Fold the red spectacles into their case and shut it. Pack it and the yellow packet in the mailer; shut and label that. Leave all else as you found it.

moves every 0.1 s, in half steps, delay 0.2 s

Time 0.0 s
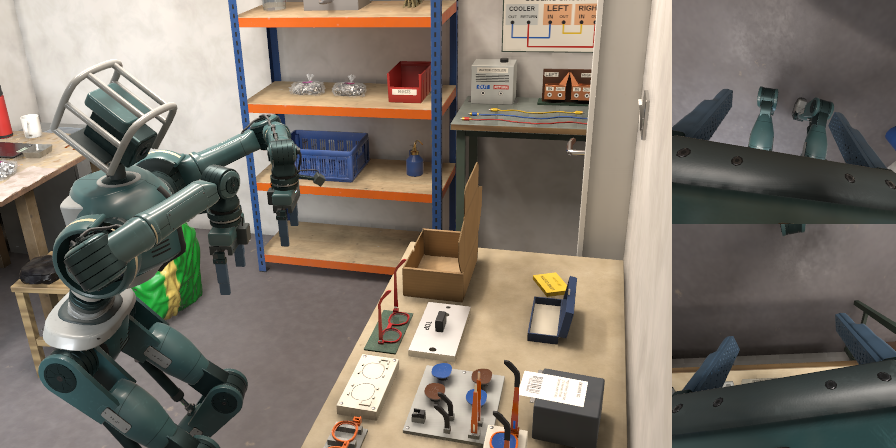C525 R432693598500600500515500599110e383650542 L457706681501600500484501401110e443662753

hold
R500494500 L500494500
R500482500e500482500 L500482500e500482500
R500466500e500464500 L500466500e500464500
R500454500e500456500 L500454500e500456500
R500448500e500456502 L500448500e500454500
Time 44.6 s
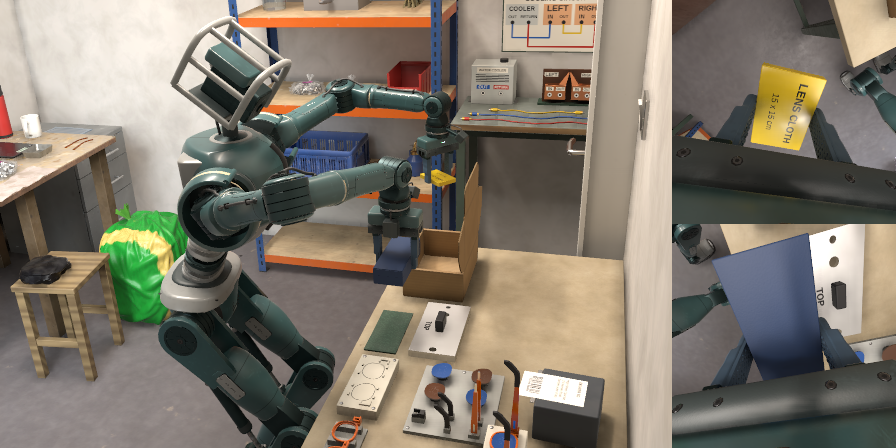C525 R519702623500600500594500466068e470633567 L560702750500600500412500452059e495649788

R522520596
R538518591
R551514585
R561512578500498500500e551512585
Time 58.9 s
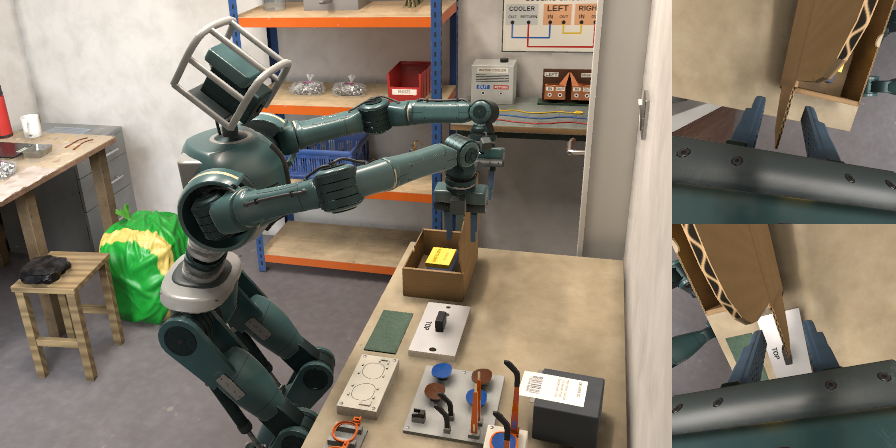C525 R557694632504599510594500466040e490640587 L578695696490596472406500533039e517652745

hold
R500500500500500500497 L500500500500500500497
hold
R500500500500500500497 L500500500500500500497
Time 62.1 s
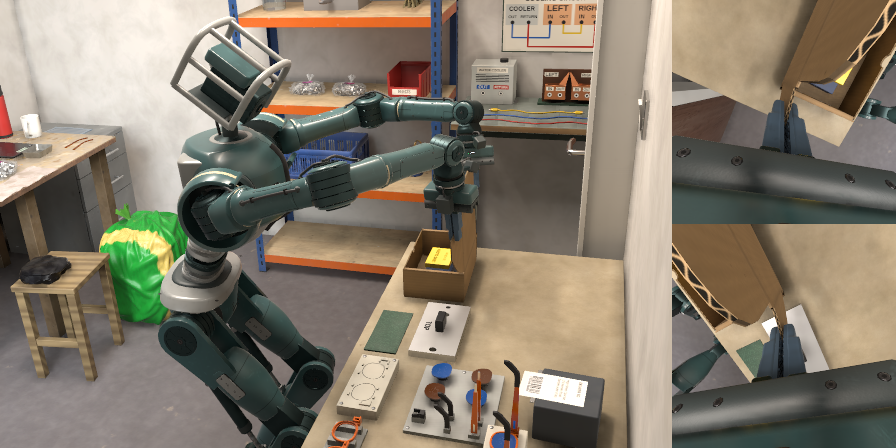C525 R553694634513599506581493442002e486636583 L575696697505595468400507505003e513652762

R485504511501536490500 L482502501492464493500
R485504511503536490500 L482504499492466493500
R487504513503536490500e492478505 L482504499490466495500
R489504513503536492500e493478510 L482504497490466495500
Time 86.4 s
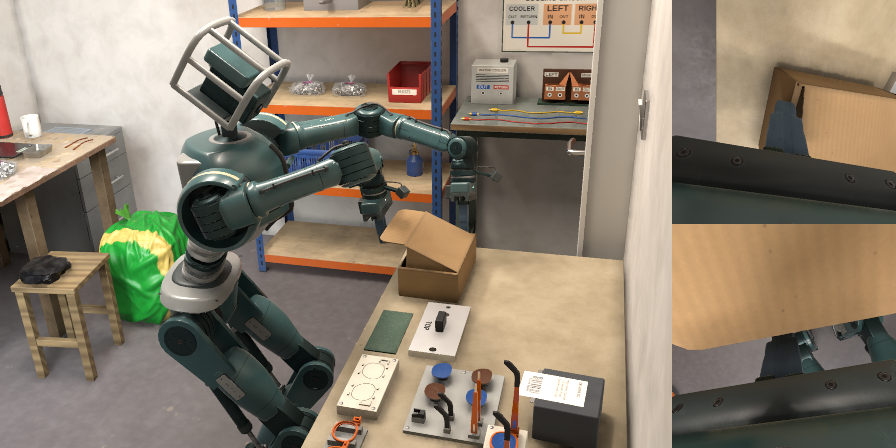C525 R516721693510599497466500406000e499642623 L570719695497594466467467412000e514660761

R502500500
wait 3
R504502498
R506502498
hold
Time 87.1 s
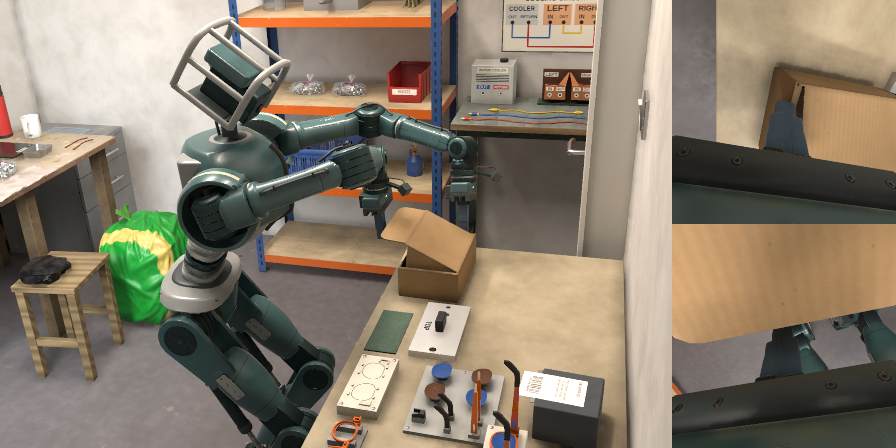C525 R515719693507600497466500406000e499643622 L570719695497594466467467412000e514660761

hold
hold
R506480496503500508500
R512456493505500514500 L498522498
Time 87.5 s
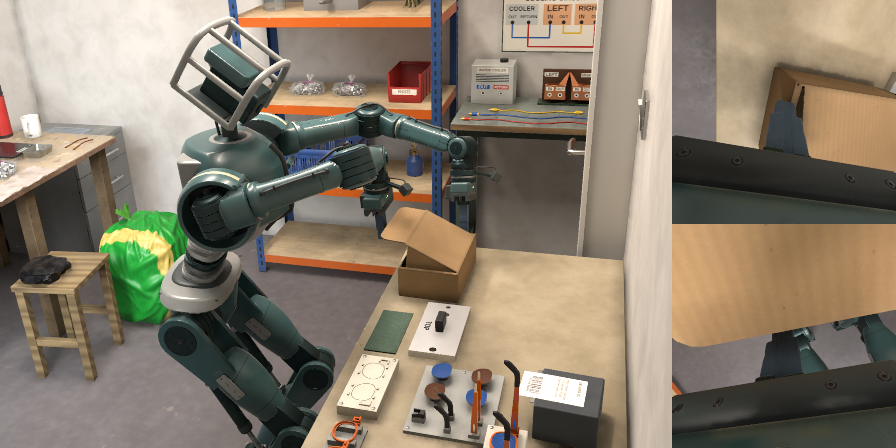C525 R516720693507600497466500406000e499643622 L570719695497594466467467412000e514660761

R517442491507500516500
R521442491507500516500
R531468488
R539504485
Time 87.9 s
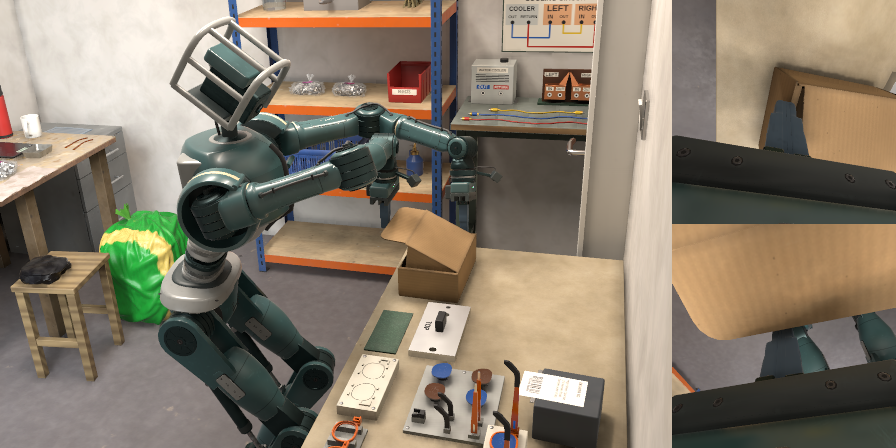C525 R519708691496600502465500406000e498642618 L570719695497594466467467412000e514660761

R539530485496500494500
R541544485495502488500
R541548485493502484500
R545544485493500480500
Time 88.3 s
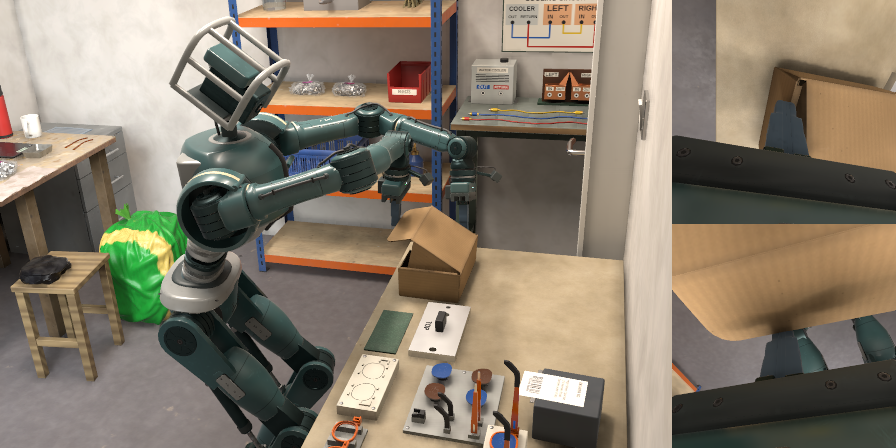C525 R526712688498600501465500406000e499644618 L570719695498594466467467412000e514660761

R547530483491500477500
R547518483491500477500
R533508490495500486500
R514504497
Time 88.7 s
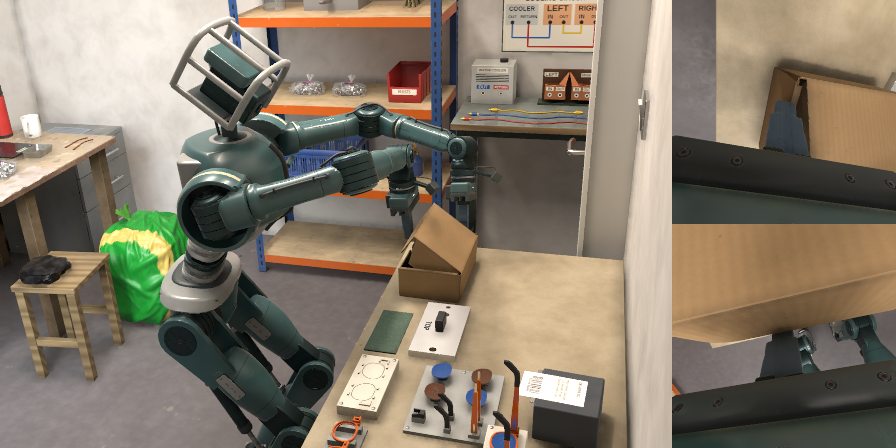C525 R535718685513599495465500406000e499645620 L570719695497594466467467412000e514660761

R506512498
R504520500
R502516500
hold
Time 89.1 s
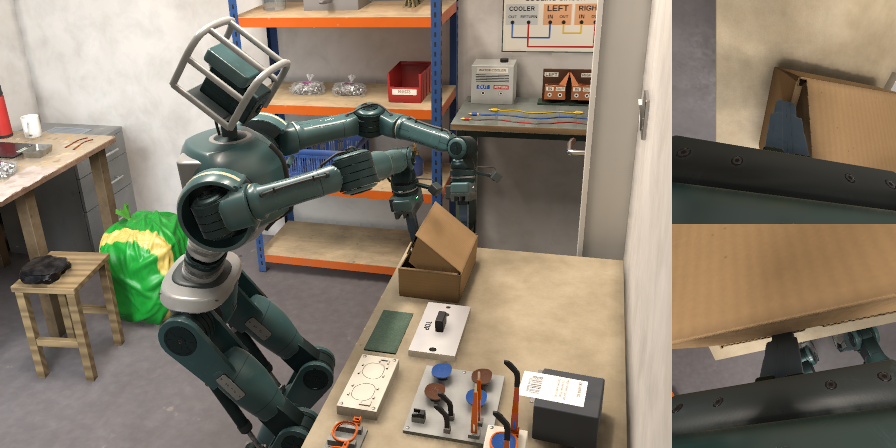C525 R536720684516599494465500406000e499645620 L570719695497594466467467412000e514660761

R502508500500500500500
hold
L500518500
R502510500 L502494498
L504466498502502500500
L506432498
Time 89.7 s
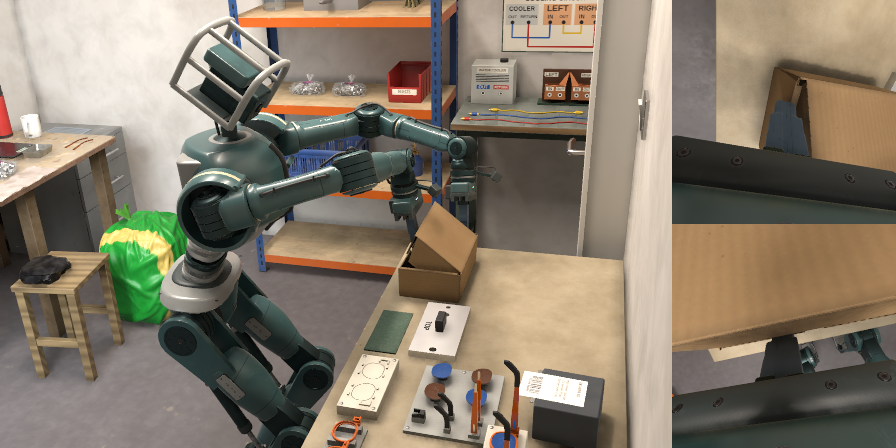C525 R536720684516599494465500406000e499645620 L570718695497594466467467412000e514660761

L504418500
L497446484
L490482467
L484504467
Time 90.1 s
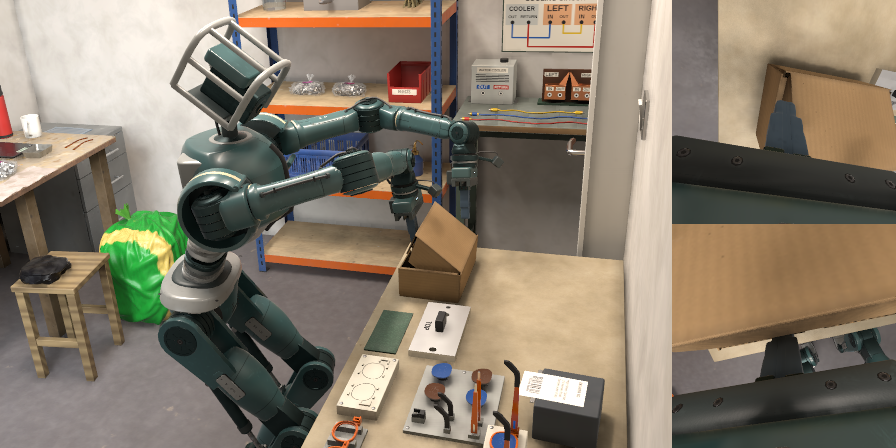C525 R536720684516599494465500406000e499645620 L570704694497594467466468412000e514655759

L482514473
L483518487
L486518499
L488518505
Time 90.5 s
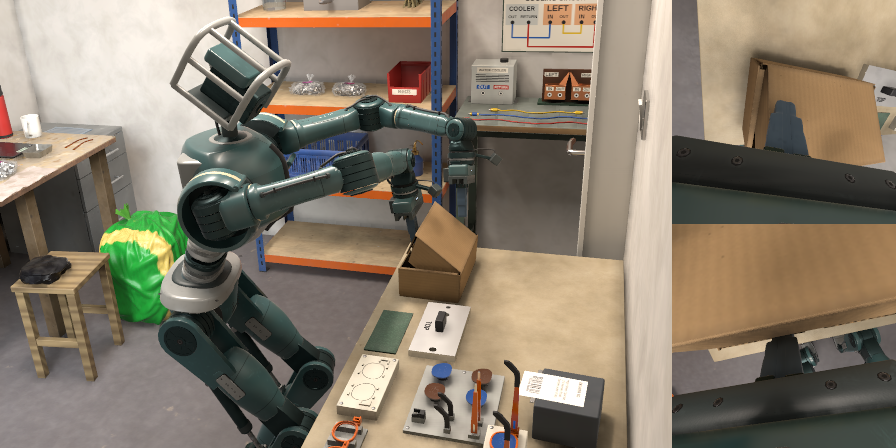C525 R536720684516599494465500406000e499645620 L566705687497594467466468412000e514655758

L490520503
L488526505500500502500
R500508500 L488530507
R494494502 L490532505
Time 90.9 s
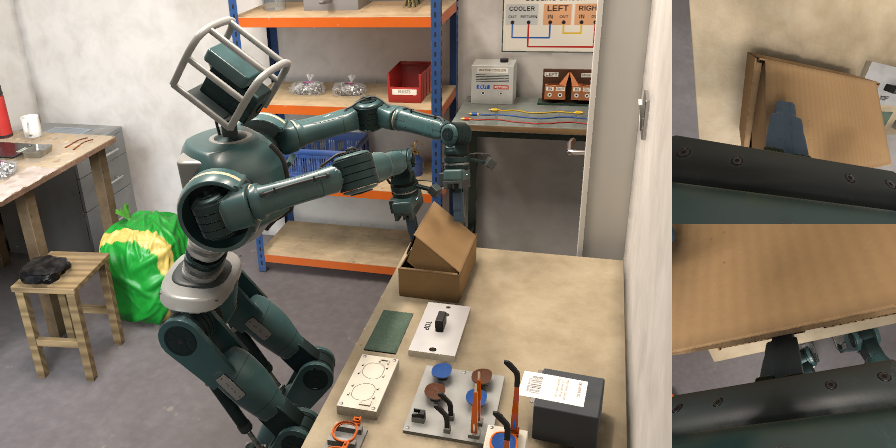C525 R536720684516599494465500406000e499645620 L564708688498594466466468412000e514656761

R484478505498500496500 L492532505e497508508
R471464512495500486500 L492528505e497506508
R457460517493500480500 L494528504e500504502
R457468517493500482500 L496528502e500506500
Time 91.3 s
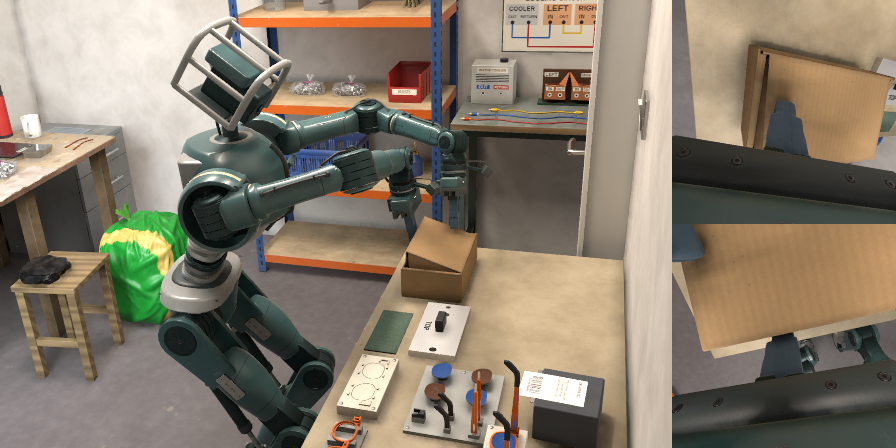C525 R534717685519598493465500406000e498640621 L562713689497594467466468412000e513658763

R467476512493500486500e485462521 L498524502e500512500
R484486507497500492500
L498508500
hold
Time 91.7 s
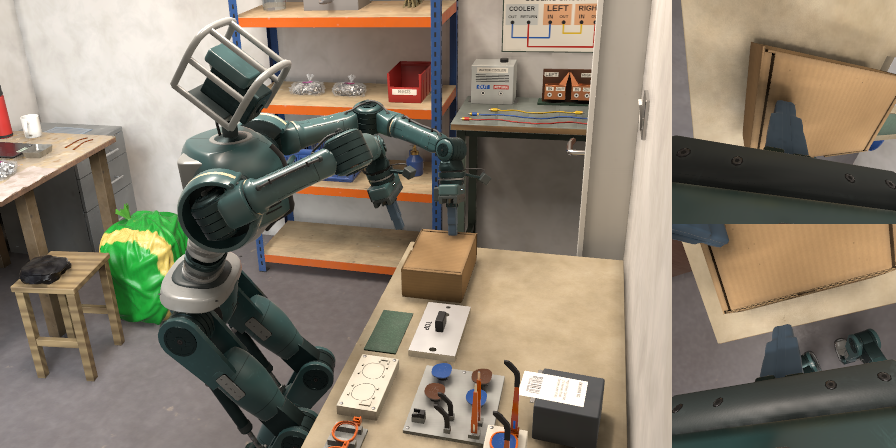C525 R526710688532594489466500406000e495632624 L561718689497594466466468412000e513659763

hold
R500502500
hold
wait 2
R500500502
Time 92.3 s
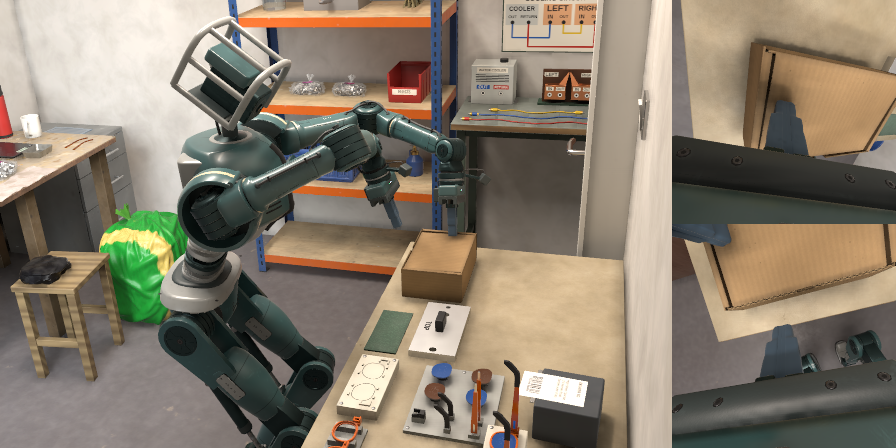C525 R525710688532594489465500406000e495633624 L561718689498594467466468412000e513659763

R498500502
hold
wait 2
R508488470494492500540 L500484502500502500500
R516478437488486499540 L502466504500506500500
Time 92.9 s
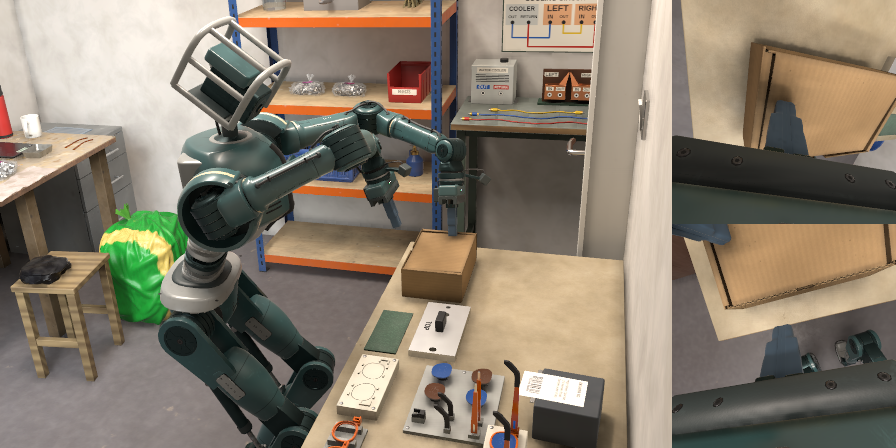C525 R525710688532594489465500406000e495633624 L561718689498594467466468412000e513659763

R522470413486480499540 L506464504500516494500
R522466403484476501540 L506478506499526490500
R524466401482476501540 L507488509499532488500
R525464399482476499540 L507492511499532488500
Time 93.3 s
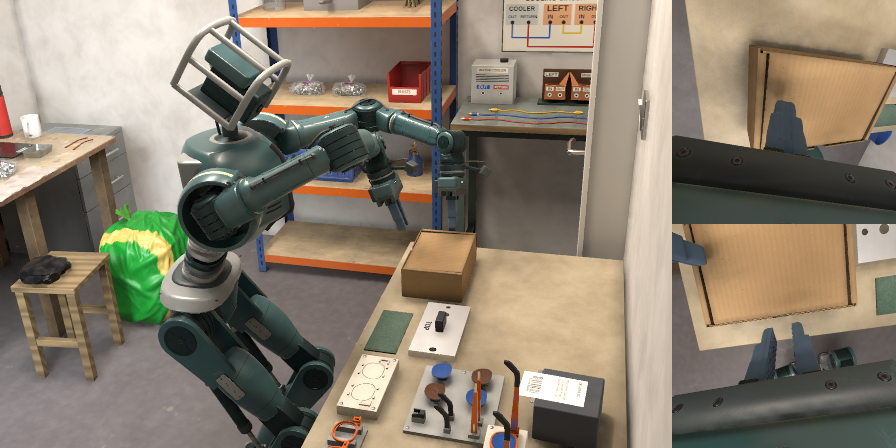C525 R529704671534593484480490403028e492628610 L562712690497594467455469416000e513658764

R525464397482476499540e467480428 L507494511499532490500
R525464397482476501540e462482431 L507494511499532490500
R525464399482474501539 L507496512499532488500
R525466399482474499500 L507496512499530488500e500496502
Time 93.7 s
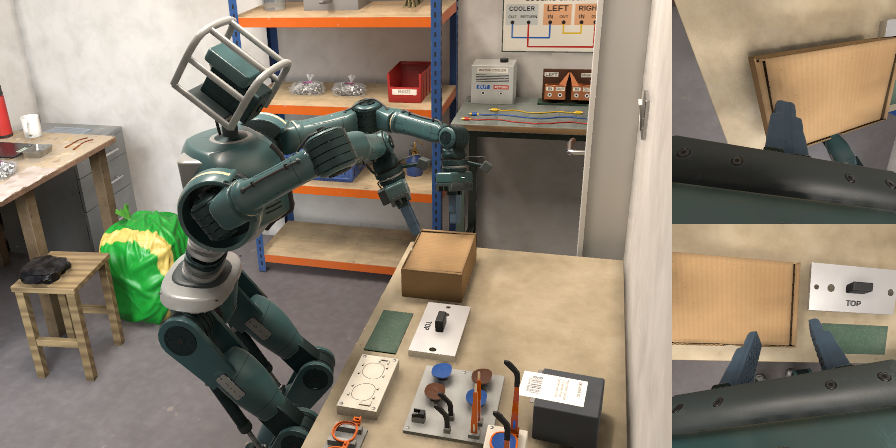C525 R535695648538590478498477403064e485624594 L564710692497594467433473431000e513658764

R525466399482476499500 L509494511499530488500
R525466399482476501500 L507494511499532488500
R527472400482476501500e457502445 L507498512499532488500
R527482398480476499500e457506447 L507498512499530488500
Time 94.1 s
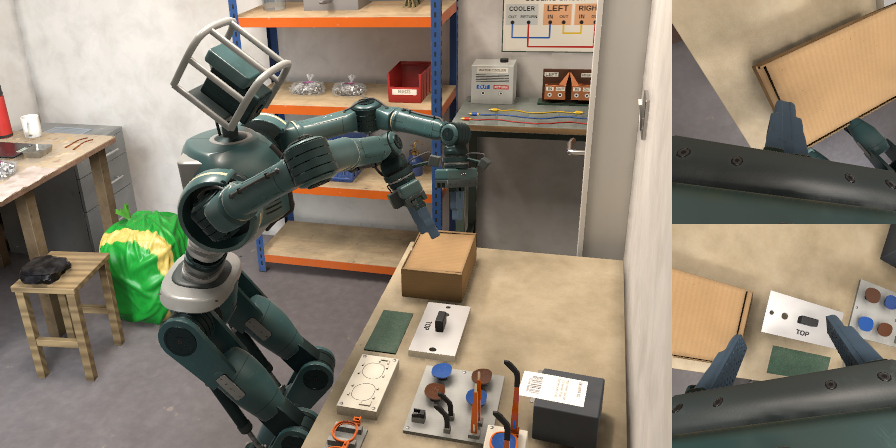C525 R541688626542587474517465408094e475624579 L565709695497594466416480450000e512658765

R527492396482476499500e459516447 L507496511499530488500
R527502396482476499500e461524449 L507496511501530490500
R527512394482474499500e461528451 L506498506500518494500
R527522396482474499500
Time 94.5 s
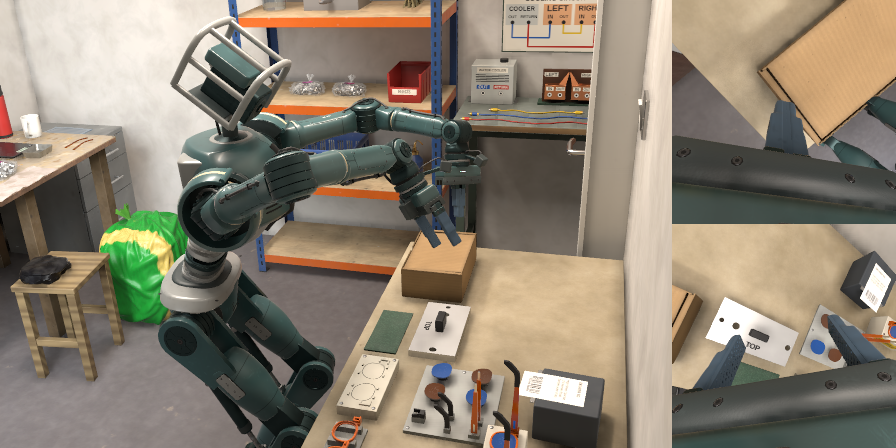C525 R547685603548583471533452418094e466628567 L567708698497594467405487471000e512659766

R527526398482476499500
R527526400482476501500e473548460 L500500500500500500500
R527526398482476501500
R527526398482474499500
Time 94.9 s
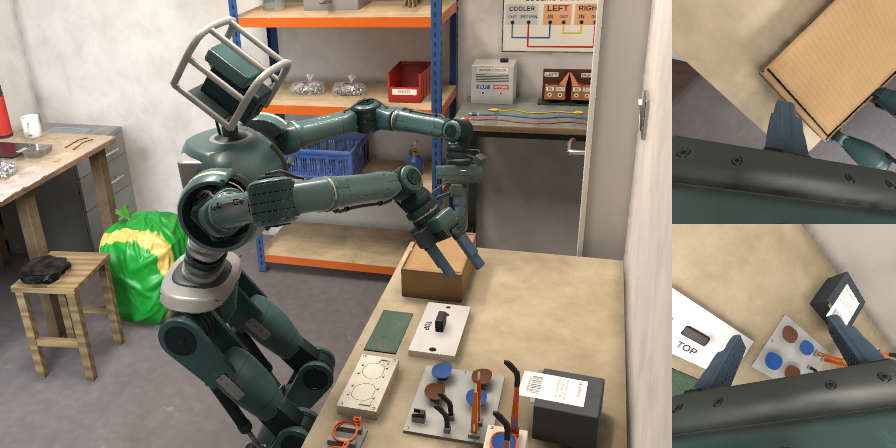C525 R553690580554579470547442433094e459636557 L567708698497594466404488474000e512659766

R527526398480474499500e478544474
R527526400482476499500e481542479
R527526398482476499500
R524524401482476499500
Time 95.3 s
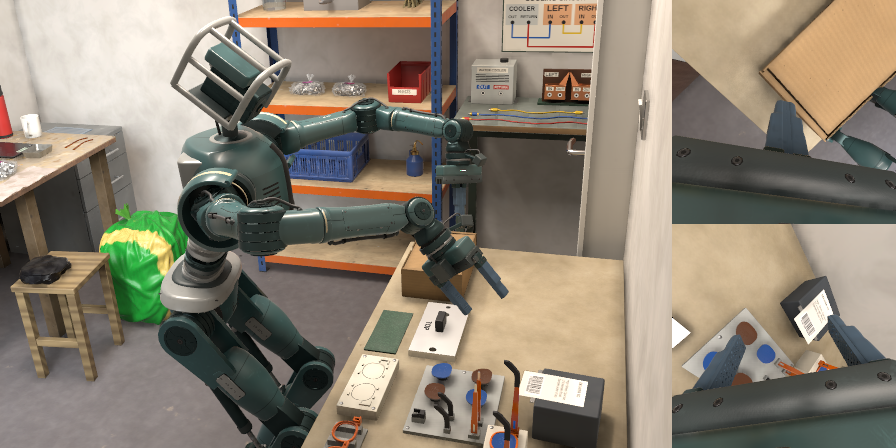C525 R559697557560575470558434452094e454646552 L567708698497594466404488474000e512659766

R522522415484478499500
R519516431488482499500
R511508461492490499500
hold
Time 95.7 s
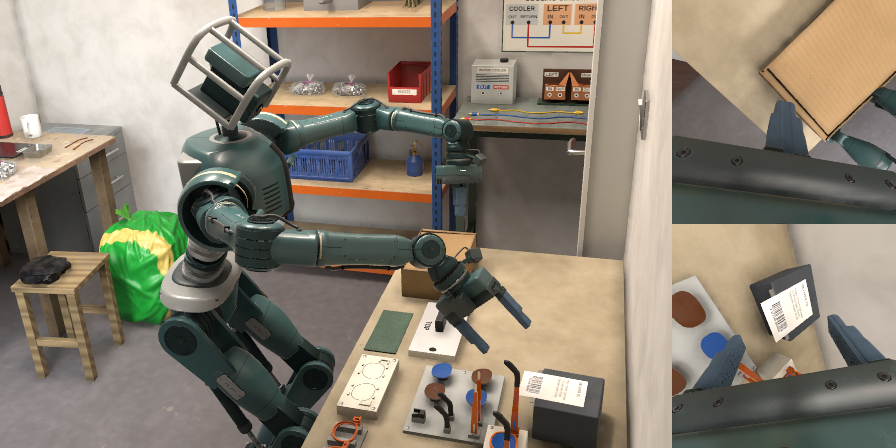C525 R564702537565571472565430470094e454651550 L567708698497594466404488474000e512659766

hold
hold
hold
hold
hold
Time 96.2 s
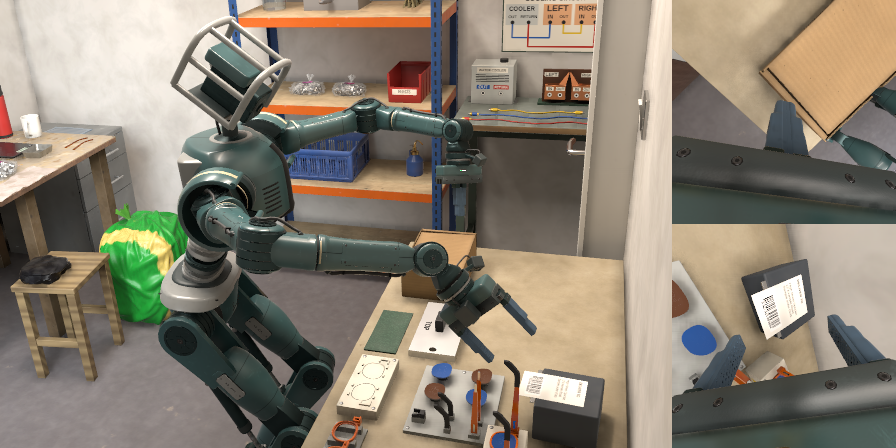C525 R565702536565571472565429472094e454651550 L567708698497594466404488474000e512659766

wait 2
R512514493
R527528486
R533536482
R531534482
R527530484
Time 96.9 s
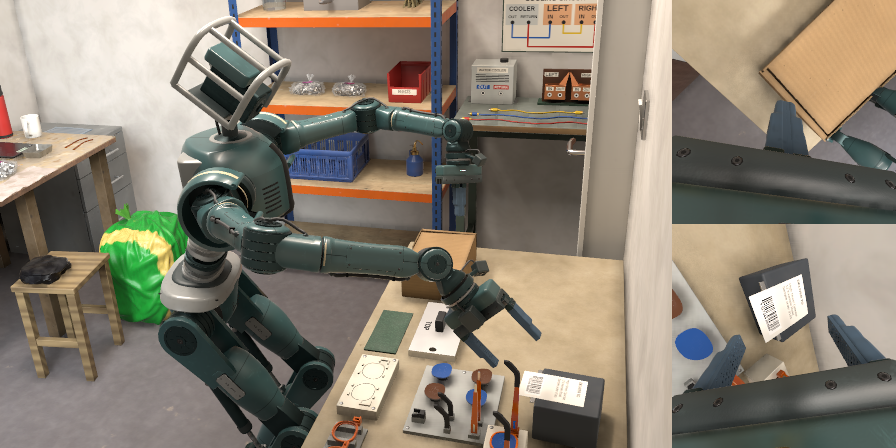C525 R569706534565571472565429472094e459653553 L567708698497594466404488474000e512659766

R525526488
R523524491
R519522491
R512514495
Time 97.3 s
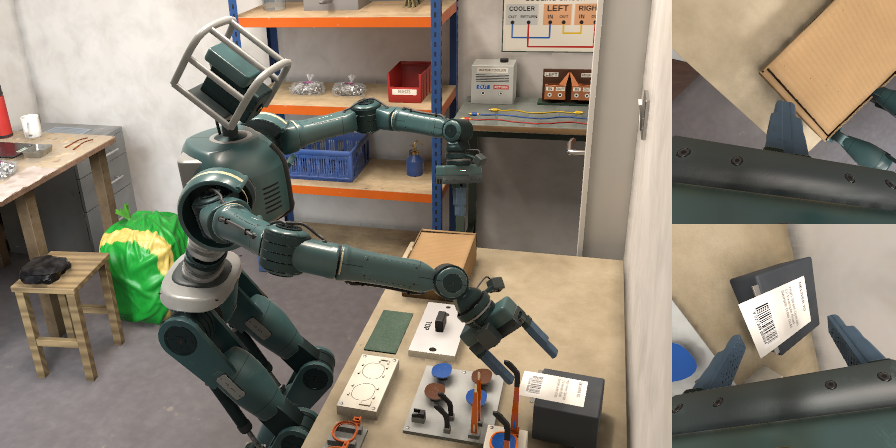C525 R575712531565571472565429472094e466657556 L567708698497594466404488474000e512659766

R504504498
hold
R500498498500500500460
R500500500500500500460
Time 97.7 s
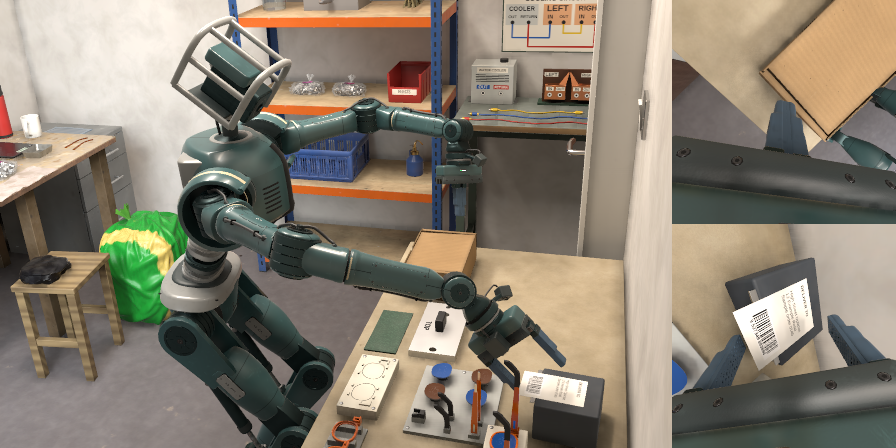C525 R577715530565571472565429472094e468658557 L567708698497594466404488474000e512659766

R500500500500500500460
R500500500500500500460
R500498498500500500460
R504500496500500498460
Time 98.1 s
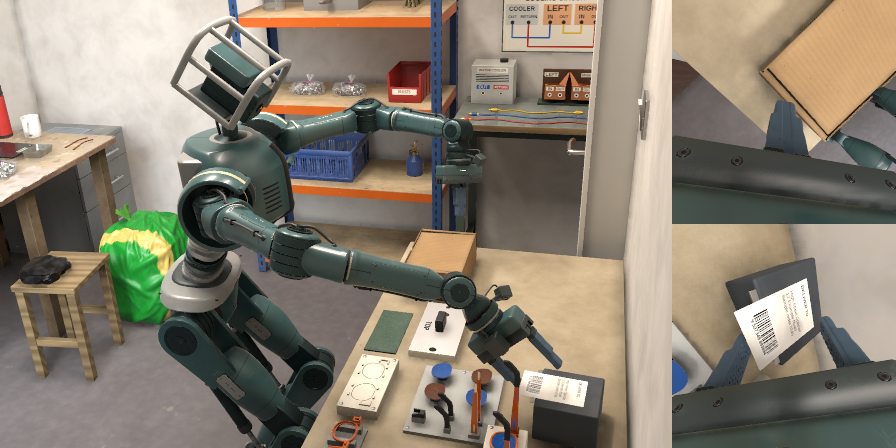C525 R576715530565571472565430472069e468658557 L567708698497594466404488474000e512659766

R506504494500500498460
R508508495498500500460
R506510496498502500463
hold
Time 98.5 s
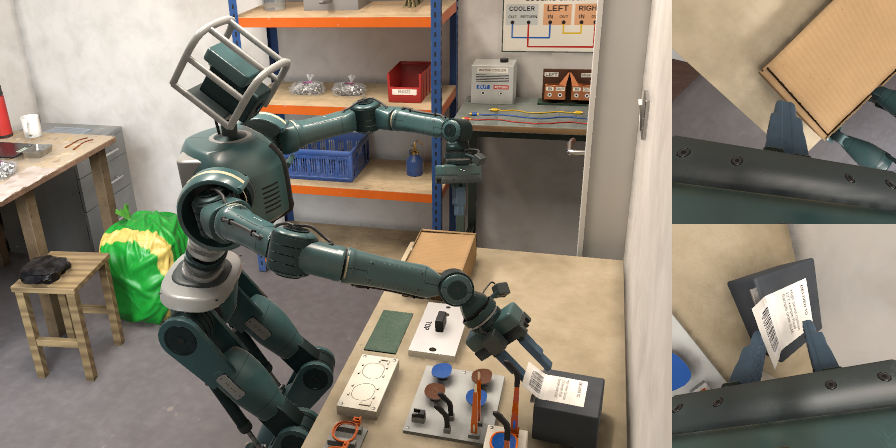C525 R576714530565571473565430472032e468658557 L567708698498594466404488474000e512659766

L498498500
hold
hold
hold
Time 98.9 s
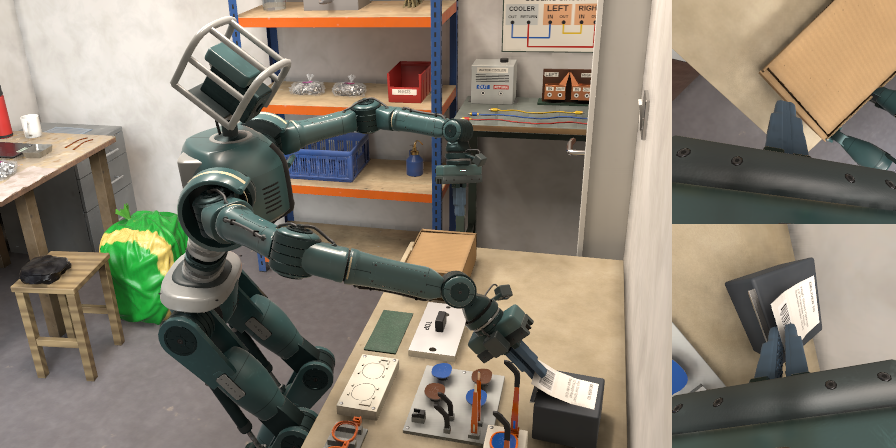C525 R577715530565571472565429472000e468658557 L567708698497594466404488474000e512659766

hold
hold
R500470500
R500436502
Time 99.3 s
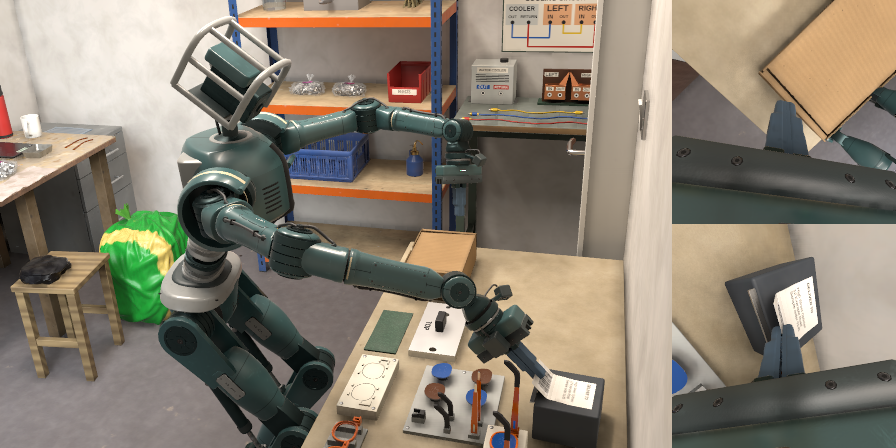C525 R577715530565571472565429472000e468658557 L567708698497594466404488474000e512659766

R497414514e490460497
R494410530500498500500e484456497
R490430559e478458497
R484458587e478464497
